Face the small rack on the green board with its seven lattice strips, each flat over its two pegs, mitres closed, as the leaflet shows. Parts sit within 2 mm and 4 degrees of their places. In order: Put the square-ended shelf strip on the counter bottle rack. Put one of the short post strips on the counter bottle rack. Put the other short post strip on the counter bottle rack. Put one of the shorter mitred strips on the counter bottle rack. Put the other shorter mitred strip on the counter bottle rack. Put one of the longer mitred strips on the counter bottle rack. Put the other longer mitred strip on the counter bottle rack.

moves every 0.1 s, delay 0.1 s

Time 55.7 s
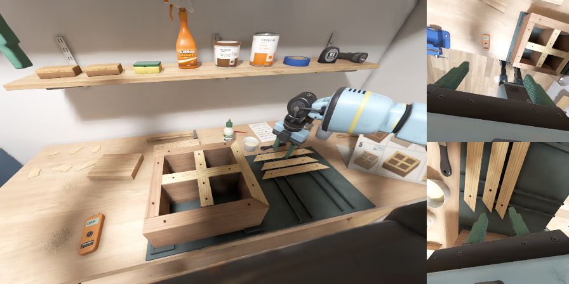C540 R575612360499600499554500416044e619543299 L416514304500600500598500520110e392484235 E488540

R524532519501523499500
R519531514500519499500
R512527510501514500500
R508522507501511500500
R504516504501507500500
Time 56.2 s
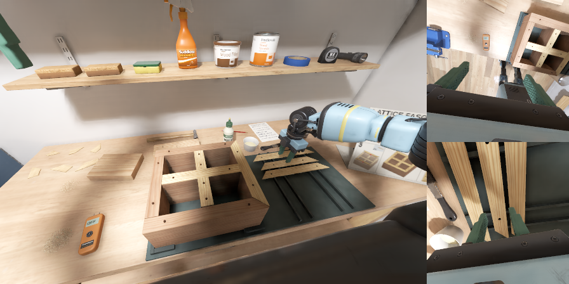C540 R585627368500600500523500403044e616549301 L416514304500600500598500520110e392484235 E488540

R501510502500504500500
R500505501
hold
hold
hold
R500503499500500500504
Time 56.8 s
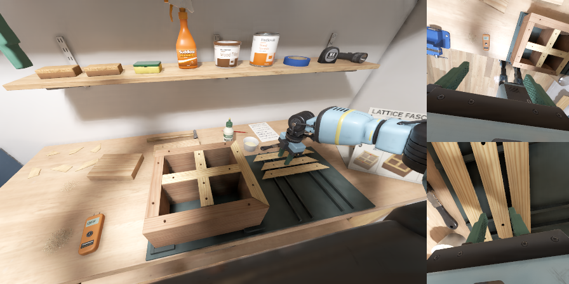C540 R585630368500600500520500402044e616550302 L416514304500600500598500520110e392484235 E488540

R500507498
R500511498500501500500
R500512498
R499510499
R499507500
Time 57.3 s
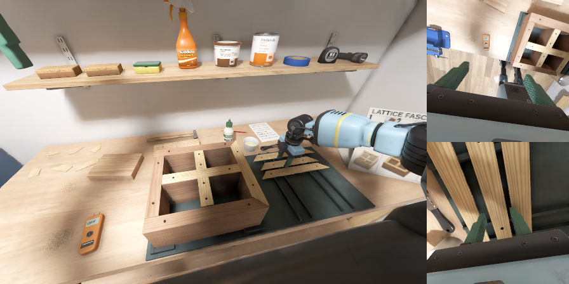C540 R585634367500600500519500402048e616552302 L416514304500600500598500520110e392484235 E488540

R500503500
R500502500500500500503
R500502499
R500502498500500500505
hold
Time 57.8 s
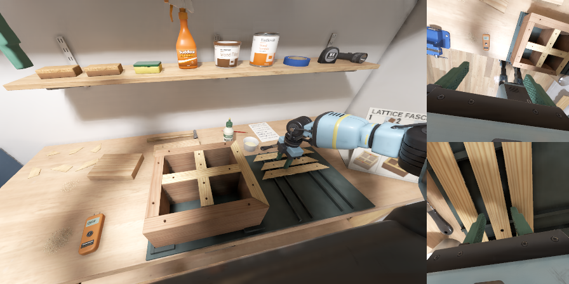C540 R585635367500600500519500402053e615552302 L416515304500600500598500520110e392484235 E488540

R501503497500500500504
R501503497
R501503497
hold
R501502498
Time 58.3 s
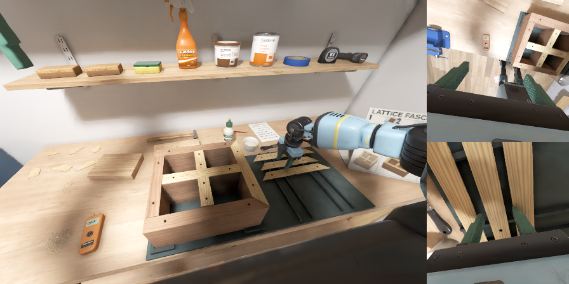C540 R585635367500600500519500402057e616552302 L416515304500600500598500520110e392484235 E488540

R501498498
R501493499500500500488
R500490503
R499491506
R498495504
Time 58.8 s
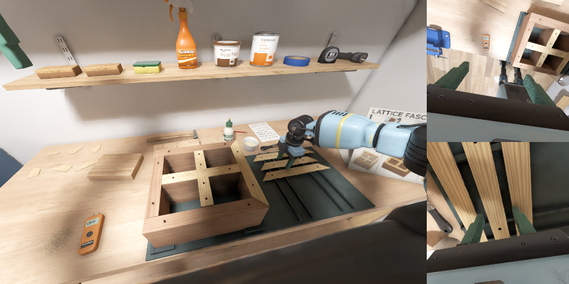C540 R585633367500600500519500402057e616551302 L416514304500600500598500520110e392484235 E488540

R499498502
hold
hold
hold
hold
R501505499
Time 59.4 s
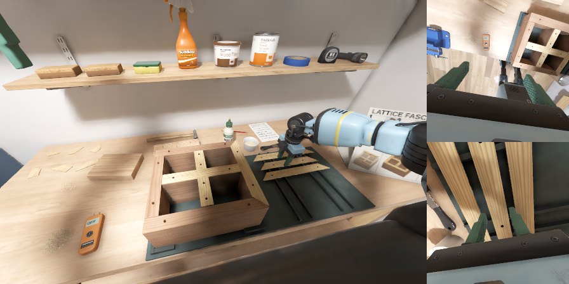C540 R585632368500600500519500402045e616551302 L416514304500600500598500520110e392484235 E488540

R501509499e499500501
R501511500
R500509501
R500506500
hold
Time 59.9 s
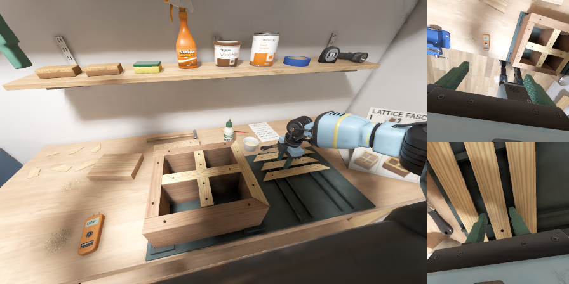C540 R585636367500600500519500402045e615552303 L416514304500600500598500520110e392484235 E488540

hold
R499500500500500500460
R499500500500500500460
R500500500500500500461
hold
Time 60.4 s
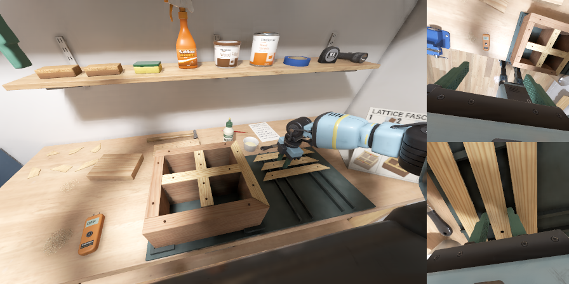C540 R585636367500600500519500402037e615552303 L416514304500600500598500520110e392484235 E488540

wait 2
R500496500
R500490500500501500500
R499483500500504500500
R497478499500508500500
R494473498500512500500
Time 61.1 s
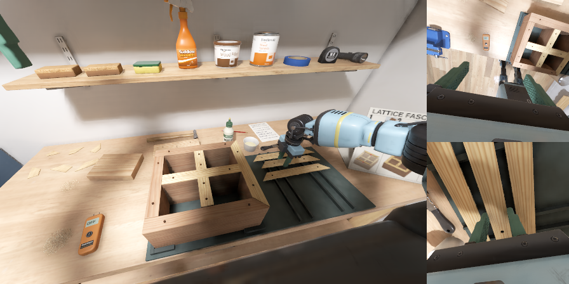C540 R584631367500600500515500401037e616550302 L416514304500600500598500520110e392484235 E488540

R489469497500515500500
R482465495500520500500
R475463493499524500500
R469463491499527500500e493481504
R464465490499529500500
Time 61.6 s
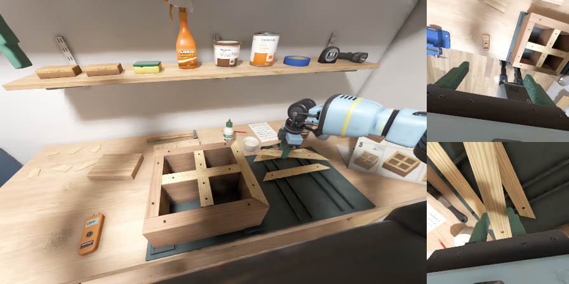C540 R577615365500600500484500401037e617544301 L416514304500600500598500520110e392484235 E488540

R461467489499530500500
R459470489500531500500
R458473488500532500500
R456476488500531500500
R454478488499530500500e475482511
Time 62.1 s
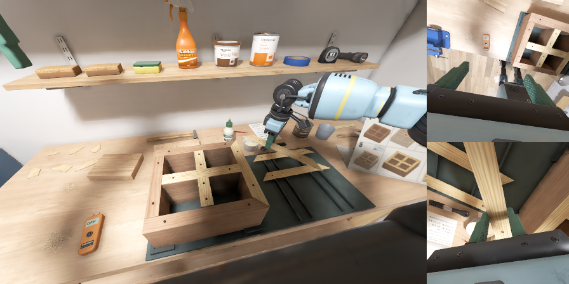C540 R553596359500600500429501430037e607533306 L416514304500600500598500520110e392484235 E488540

R453480487499530501500e473481511
R454483487500528501500
R455487487500524500500
R456486489500519500500
R457489489500513500500
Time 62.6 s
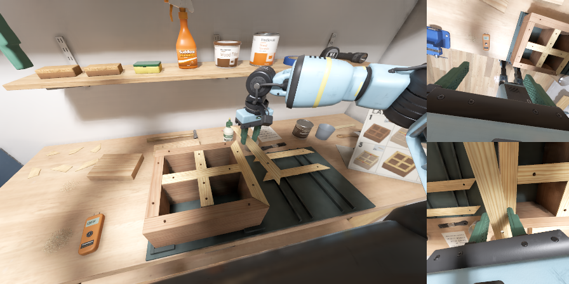C540 R528586352500600500404500472037e591525312 L416514304500600500598500520110e392484235 E488540

R454492488500506500500
R451492487500502500500
R450494486e459492506
R449496486e458493504
R449498486e457496503
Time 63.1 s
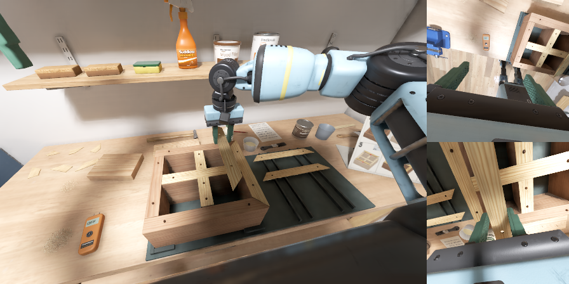C540 R505582346500600500402500481037e575522316 L416514304500600500598500520110e392484235 E488540

R449501485e456500502
R449502486e455501499
R449504486
R450508486
R451511486
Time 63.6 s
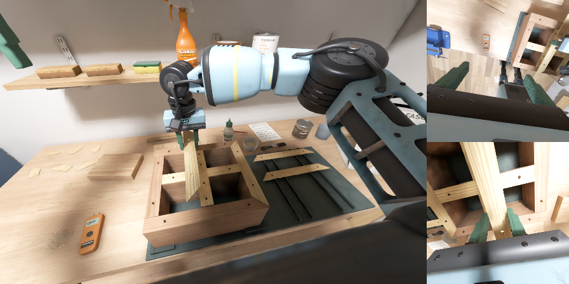C540 R474583337500600500402500481037e545522315 L416514304500600500598500520110e392484235 E488540

R452515486
R456519487
R466524490
R477524493
R488519497
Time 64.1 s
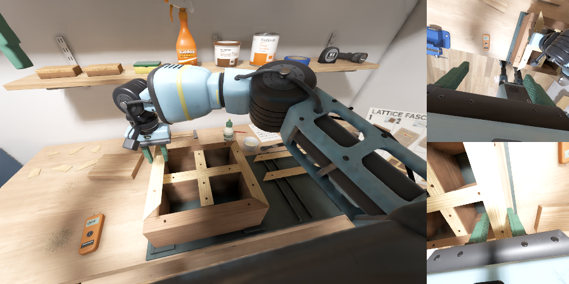C540 R452593331501600499402501481037e525531311 L416514304500600500598500520110e392484235 E488540

R495513499
R499506500
hold
hold
R500507500
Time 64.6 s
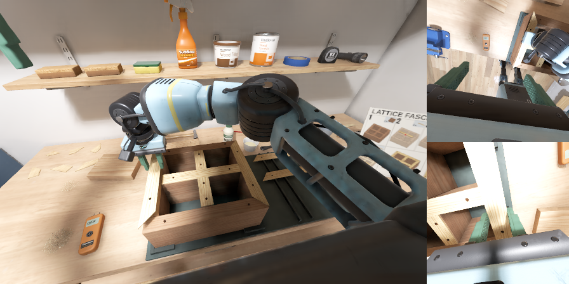C540 R449598330500600500402500481037e523533310 L416514304500600500598500520110e392484235 E488540

R501513501501500500500
R500514501
R500509500
R500506499
R500505500
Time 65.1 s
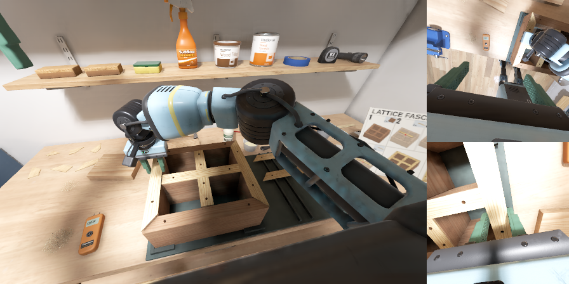C540 R449603330500600501402500481037e523536311 L416514304500600500598500520110e392484235 E488540

R499502500
R498500500
R499500500
R499501500
R500502500
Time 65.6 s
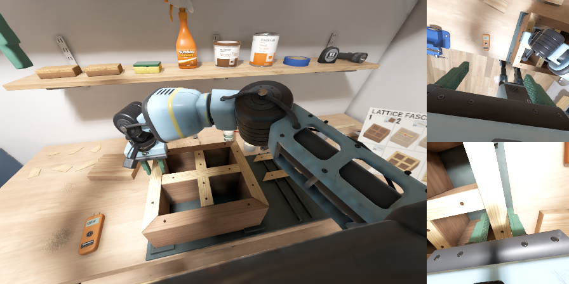C540 R449604330500600501402500481037e522536311 L416514304500600500598500520110e392484235 E488540

hold
hold
R499500500500500501510
hold
hold
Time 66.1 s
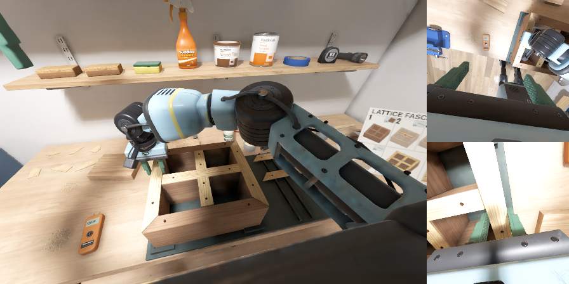C540 R449605330500600500402500481044e523536311 L416514304500600500598500520110e392484235 E488540

hold
hold
R501495500
R502489500
R505480501500497500500
R511475502500494499500
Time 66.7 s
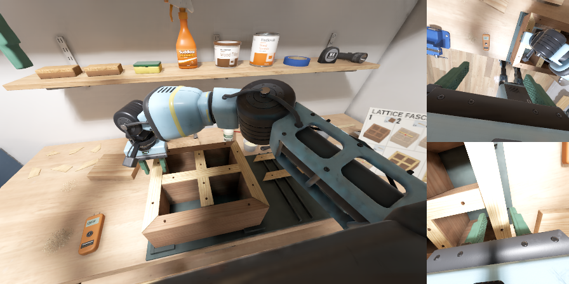C540 R450601330499600500402499480047e524534311 L416514304500600500598500520110e392484235 E488540

R525473504500490499500
R537475506500487500500
R547481508500485500500
R553487509499483500500e552487510
R555493509499482500500
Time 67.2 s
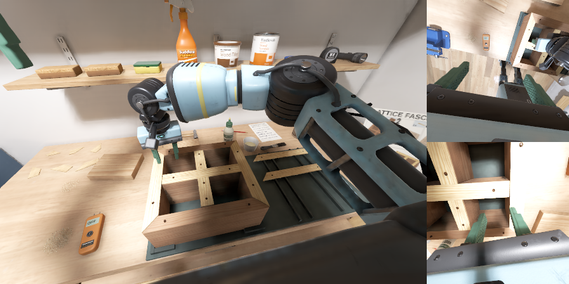C540 R467589333499600501409500459047e545525316 L416514304500600500598500520110e392484235 E488540

R554497509500481499500
R554503509499481499500
R553504509499481499500
R552506509499481500500
R550508509500481500500
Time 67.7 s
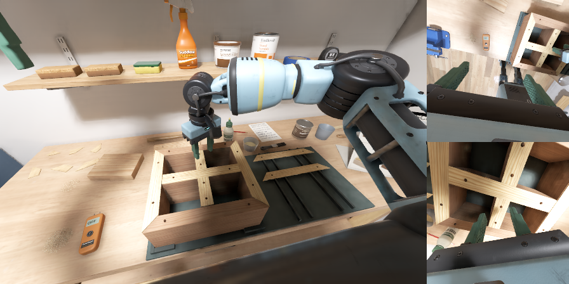C540 R497589338499600500429500429047e573526318 L415515304500600500598500520110e392484235 E488540

R549510508500481499500
R549511508500480499500e541507491
R549512509500481500500e541508488
R549513509500481500500e540511487
R550513509500481500500e538512484
